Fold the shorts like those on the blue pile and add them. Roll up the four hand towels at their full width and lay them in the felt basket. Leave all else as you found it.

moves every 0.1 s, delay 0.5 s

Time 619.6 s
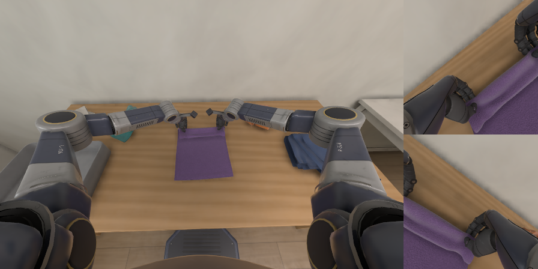C551 R524645379491599491495509599006t517539622i521559624m504560625r488557622l472558609e588566309 L475645376508599491493491401007t516461622i521439624m504439624r487442622l473440609e408568309 E500552

R500497486511501501500 L499497486511499499500
R500499486511501501500 L500498487510499500500
R500499486510501500500t499511497e507517490 L500499487510499500500r500501500e495516490
R501500486510500500500e506516490 L500500486510499499500e495517489
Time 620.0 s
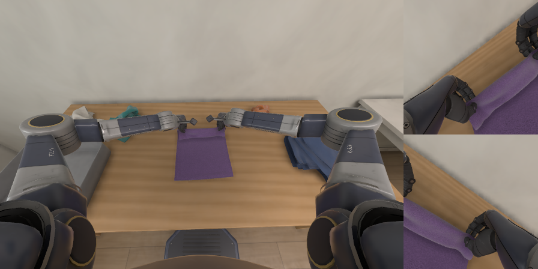C551 R524642375491599507496493600005t517539622i521559625m504560625r488556622l472558609e594566305 L475642372509599507495508400007t517461622i521439624m505440624r487442622l473441609e403569304 E500552

R501502487510500500500e505518489 L500502486510499499500i499507498
R500503487509501500500t500511496i499491498m500495499r500498499l501499500e503520489 L499504487509499500500
R500504487509501500500m500494499e502520489 L499504488509499500500
R500505487509501501500i499491497l500498500e502521488 L500505487510500500500m500504499
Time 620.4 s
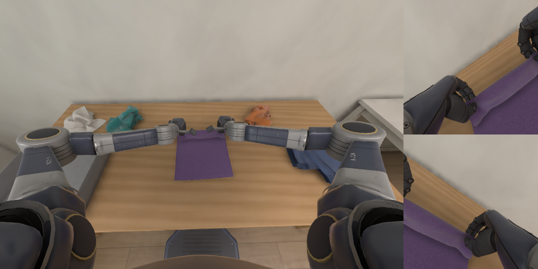C551 R524641370490597524498476597005t517540622i521560625m505560625r488556622l472558609e599573300 L475641367510597523496524403006t517460622i521439624m505440624r487442622l473441609e398576299 E500552

R500508485510501501500t500512496i499490497m500494498r500498500l500498500e501523486 L500507485510499500500
R500510484511501500500m500494498e500522486 L500509484510499499500
R500509487508501500500 L500509487508500499500t500492497i500508498l500501500
R500507491504500500500t500513495m500493497r500498500l500499500 L500508491504500500500
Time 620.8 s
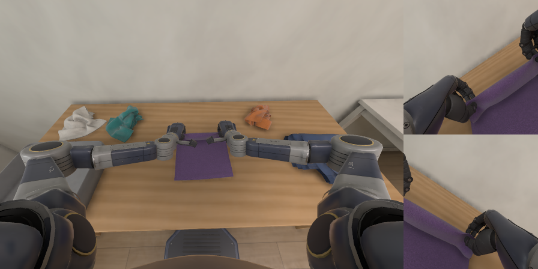C551 R524641365490592537499462593005t517541623i521560625m505560625r488556622l472557609e601581296 L474641362510592537498538407006t517460622i521439624m505439624r487443622l473441609e396584294 E500552

R500504495i500490496 L500504495
Rl500499500 Lr500501500
Lt500491497
hold
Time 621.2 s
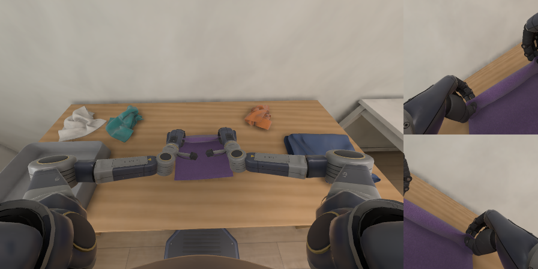C551 R524644359490585551501449586004t517540623i520559626m504559626r487554622l472555609e601590290 L474644356510585551500551414006t517460622i521439625m504440625r487443622l473441609e395593288 E500552

R500499499501500500500t500512496 L500499499501500500500m500504498
R501499499504501501500t500510496i500491497m500494498 L499499499504499499500
R502499499506501501500t499509497i500492498m500495498 L498500499506499499500i500508497l500501500
R502499499499500500500t499506498i500494498m500496498r500501500l500502500 L498499499500500500500m500505499
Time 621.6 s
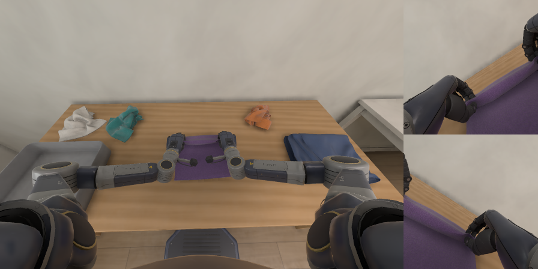C551 R524646357490584554501446584003t517540623i521559626m504559626r487553622l472554609e601593288 L474646354510584554500554416006t517460622i521439625m504440625r487443622l473442609e396595286 E500552

R502498500491499499500t498499500i499499499m501500499r500505500l500506500 L498498499491501501500t500493498i499507498m500504499
R501498500489499499500t498494501i499502500m501502500r500508500l500506500 L499498499488501501500t499496499i499506499m500503499
R501498499489499499500t498493501i500503500m500503500r500508499l500507500 L500498499489501501500t499497499i499505499
R500496498489499499500t498492500i500505500m500505499r500506500l500507500e502482511 L500496499490501501500t499499500i500504499m500501499r500499500l500498500
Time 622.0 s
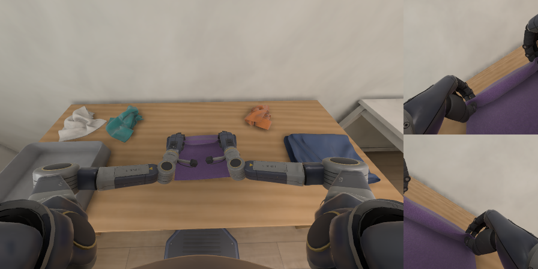C551 R524646357490581557502443582004t517540623i521559626m504558626r487553622l472554609e601594287 L474646354511582557501557418006t517460622i521439625m504440625r487444622l473442609e396596285 E500552

R499495498489499500500i500503500m500503500e501480512 L500495499489501500500t499505501i500499500m500497500r500494500l500493500
R499495499490499500500t499496500i500504500m500504500r500504500l500505500 L500495499490501500500t499509501i500496500m500495500r500492499l499490500
R500494499491499499500t500497500i500503500m500503500r500504500l500504500 L500494499491501501500t499509501r500492500l500493500
R500492500490499499500 L501493500490501501500t499508501i500495500m500496500r500494500l500495500e501479513
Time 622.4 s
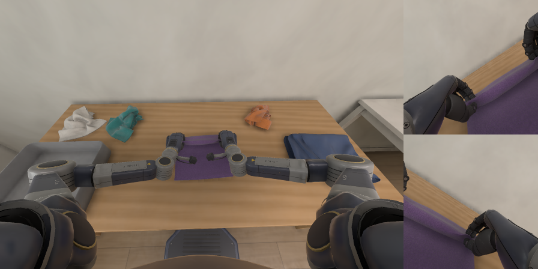C551 R525646357490586549501451587007t517537624i521559625m504559626r487557622l472559609e602591288 L474646354511587549499549413006t517461622i521439625m504440625r487444622l473443609e395594286 E500552

R500491502489499499500i500502500m500502500r500502500l500502500 L501491502489501501500m500497500r500496500l500497500e502475515
R500491504489499500500 L500490503489501500500t500502500e502475513
R499491503490499500500 L500491503489501500500
R500493501494500500500 L500494501
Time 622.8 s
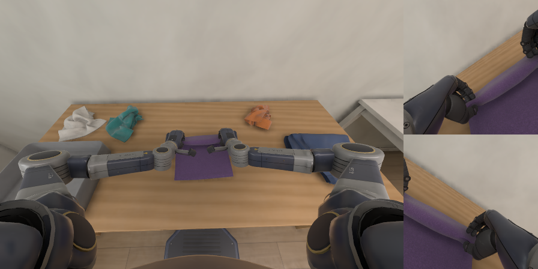C551 R525644356490594533499467594020t515529624i521564625m504564625r487564622l472566609e603583292 L474644353510594533498533406016t515468624i521437625m504437625r487438621l472435609e394587290 E500552

R500497499498500500500 L501497499498500500500
hold
hold
R500500500
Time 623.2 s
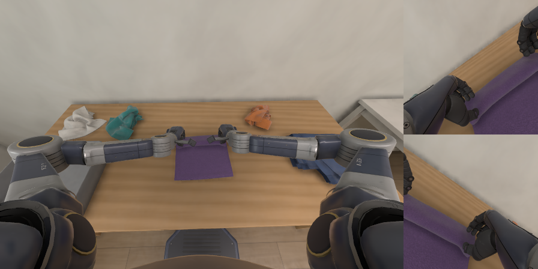C551 R525641357490598517497483598024t515527624i521566625m504566625r487567622l472569609e602574297 L474641354510598517496517402025t515473624i521433625m504433625r487433621l472431609e394578295 E500552

R500500501 L499500501 B499500500
R500499502 L499500503 B497500500
R500499504 L500499504 B495500500
R500499506 L500498505 B493500500
R500499507 L500499507 B491500499
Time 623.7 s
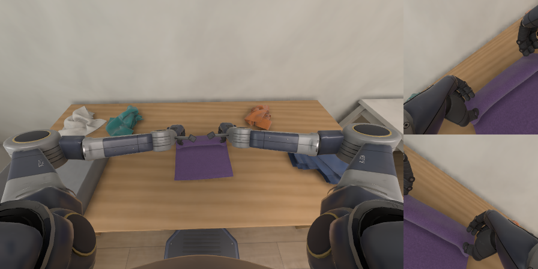C551 R525640357490599513497486599024t515527624i521567625m504567625r487567622l472569609e602571298 L474640354509599513496513401025t515473624i521433625m504433625r487433621l472431609e395574297 E500552

R500499509 L500500509 B490500499
R500499511 L500499511 B488501500
R500499513e494496506 L501499512 B487501500
R499499513e495494506 L500499513 B486500499
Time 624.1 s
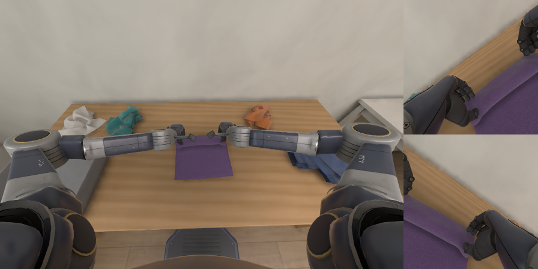C551 R525640358490599513497486599024t515527624i521567625m504567625r487567622l472569609e602570298 L474640355510599513496513401025t515473624i521433625m504433625r487433621l472431609e395574297 E500552

R500499513 L499499514 B485500499
R501499514500500500500 L501499514e507496507 B484501500
R500499515 L501499514e507496507 B484501500
R500499515 L499500514e506496506 B485500499
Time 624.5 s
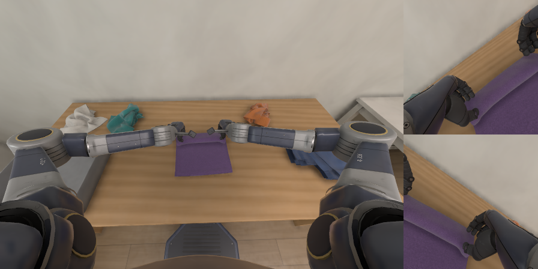C551 R525640363490599513497486599024t515527624i521567625m504567625r487567622l472569609e600570299 L474640360509599513496513401025t515473624i521433625m504433625r487433621l472431609e396574298 E500552

R500499514 L499500514 B485500499
R501500514 L500499514 B485500499
R500499513 L501499513 B486500499
R499499511 L500499511 B487500500
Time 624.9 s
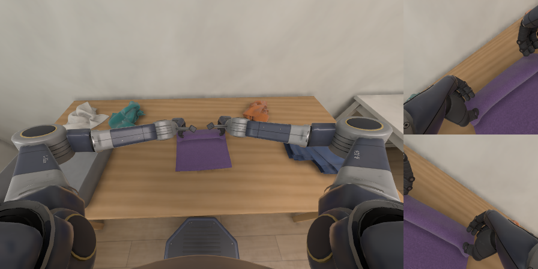C551 R525640369490599513497487599024t515527624i521567625m504567625r487567622l472569609e598568302 L474640366509599513496513401025t515473624i521433625m504433625r487433621l472431609e398572301 E500552

R500499510 L500499510 B488501500
R500500509 L500499509 B490501500
R500499507 L500499508 B492500499
R500500506e496497503 L500500506 B493500500
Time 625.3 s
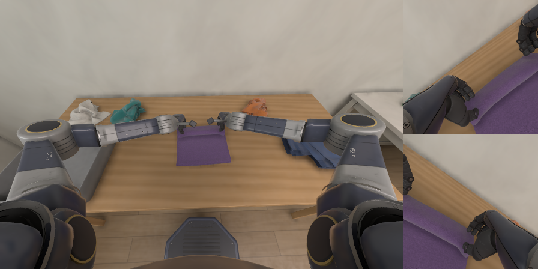C551 R525640376491599513497487599024t515527624i521567625m504567625r487567622l472569609e595568304 L474640373509599513496513401025t515473624i521433625m504433625r487433621l472431609e401571303 E500552

R501500504 L500500504 B495500500
R500499501 L500499501
hold
hold
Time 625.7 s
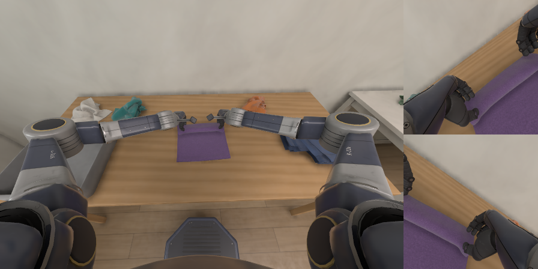C551 R525640381490599513497487599024t515527624i521567625m504567625r487567622l472569609e593568306 L474640378509599513496513401025t515473624i521433625m504433625r487433621l472431609e403571305 E500552

hold
hold
R498501506495498499500t500497500i500502500m500502500r500503500l500503500 L499501505495499500500t500503500i500497500m500497500r500497500l500497500
R496504513490496499500t500493500i500506500m500506500r500507500l500507500 L498504512490498500500t500506500i500494500m500494500r500494500l501493500
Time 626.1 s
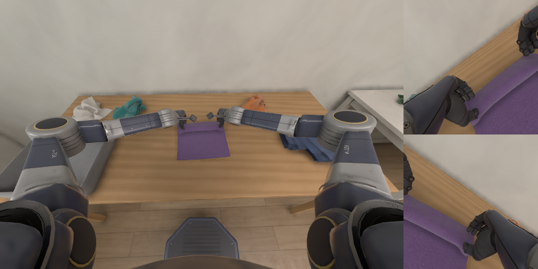C551 R525640383490599513497487599024t515527624i521567625m504567625r487567622l472569609e592567307 L474640380510599513496514401025t515473624i521433625m504433625r487433621l472431609e404571306 E500552

R494504517488495499500m500506500r500506500 L498504516488498500500
R494504517488495499500 L498504515488498500500
R494503517488496499500 L498503514488497500500l500499500
R495504514489496499500t500501500i500499500m500499500r500499500l500499500 L498504512489497500500t500499500i500501500m500501500r500501500l500501500
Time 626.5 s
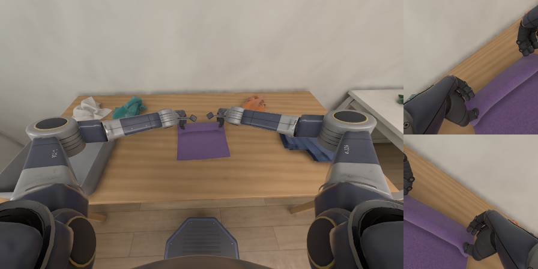C551 R525640383490599513497487599024t515527624i521567625m504567625r487567622l472569609e592567306 L474640380510599513496513401025t515473624i521433625m504433625r487433621l472431609e404571305 E500552

R496510507492497499500 L499509507492499500500
R499515502495498499500t500501500m501500500r500498500l500498500 L500515502495500500500t500499500i500501500m500499500r500502500l500502500
R500516499495499499500t500505500i500498500m500499500r500494500l500494500 L500516500495500500500t500495500i500502500m500501500r500504500l500505500e514508504
R500514498495500499500t500500501i500499500m499500500r500498500l500498500 L500514499495501500500t500501500i501500500m500499500r500501500l500502500
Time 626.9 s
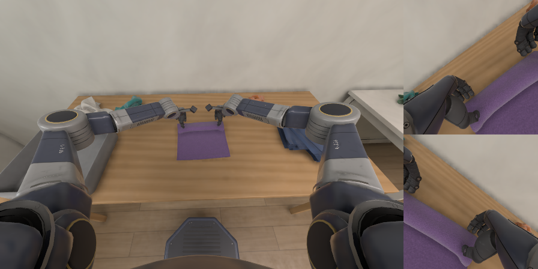C551 R523642389492600495490504599036t515521624i521572625m504572625r487573622l472575609e583565312 L473642386509600496499496400037t515479624i521427625m504428625r487427621l473425609e411569310 E500552

R500509498497500500500t500504500i500497500m500498500r500495500l500495500 L500508499497501500500t500496500i500502500m500502500r500504500l500505500
Rt500499500i500501500m500499500r500503500l501502500 Lt500501500i500501500r500498500l500498500
Ri500501500 Li500501500
Rt500499500i500501500 Lt500502500i500499500
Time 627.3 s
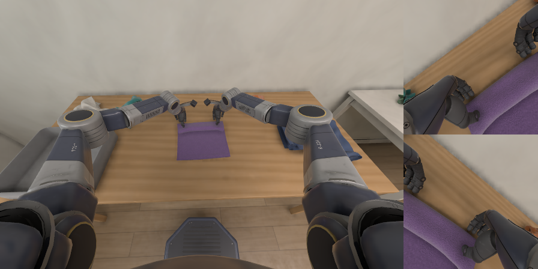C551 R521647393494598482486517597035t515522624i521571625m504572625r487572622l472574609e573570315 L473647389510598483501483401035t515478624i521428625m504428625r487428621l473426609e419572313 E500552

Rt500501500i500498500m500498500r500499500l500499500 Lt499500500i500502500m500501500r500502500l500501500
Rt500505500m500499500r500494500l500495500 Lt500497500r500506500l500506500
R500500499499500499500t501511498i500494499m500497499 L500500499499500500500t500490499i500506499m500502500
R500500500498500499500t501518496i500491498m500496499r500495500l500495500 L500500500498500500500t500497500i500503500m500504500r500502500l500503500
